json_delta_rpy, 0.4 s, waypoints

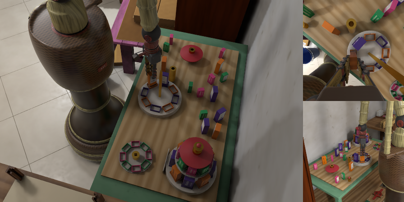R 397 154 903, 1 1 -100, 93 -36 1, 23. Base. Camera 956 -513 1986, -35 42 -84, 76 65 0

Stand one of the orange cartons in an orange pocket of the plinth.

{"arm": {"position": {"x": 0.6, "y": 0.6, "z": -2.5}, "grip": 0.16}}
